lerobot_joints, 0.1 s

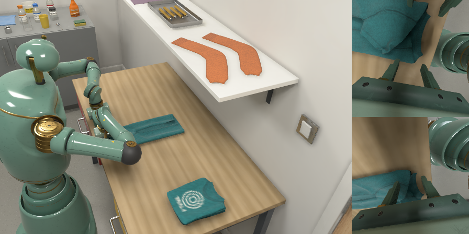R joints 92 34 -96 137 -141 95 -14, 346 -70 49, 10 18 -98, -100 2 -10, 56. L joints 88 32 -90 136 101 -105 47, 349 66 53, 11 -14 -98, -99 -1 -11, 56. Torso joints 241. Base. Camera 153 -1245 1142, 34 71 -62, 91 -40 3
{"right_j1.pos": 92.5, "right_j2.pos": 34.2, "right_j3.pos": -96.0, "right_j4.pos": 137.1, "right_j5.pos": -140.6, "right_j6.pos": 95.2, "right_j7.pos": -13.8, "right_grip.pos": 51, "left_j1.pos": 87.8, "left_j2.pos": 32.0, "left_j3.pos": -90.5, "left_j4.pos": 136.1, "left_j5.pos": 100.6, "left_j6.pos": -104.7, "left_j7.pos": 46.9, "left_grip.pos": 51, "t1.pos": 240.9, "forward.pos": 0.0, "left.pos": 0.0, "turn_left.pos": 0.0}

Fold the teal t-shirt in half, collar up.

{"right_j1.pos": 90.2, "right_j2.pos": 35.3, "right_j3.pos": -98.2, "right_j4.pos": 135.5, "right_j5.pos": -143.1, "right_j6.pos": 92.9, "right_j7.pos": -14.6, "right_grip.pos": 51, "left_j1.pos": 84.1, "left_j2.pos": 30.8, "left_j3.pos": -92.6, "left_j4.pos": 135.1, "left_j5.pos": 95.2, "left_j6.pos": -104.0, "left_j7.pos": 47.1, "left_grip.pos": 51, "t1.pos": 240.7, "forward.pos": 0.0, "left.pos": 0.1, "turn_left.pos": 0.0}
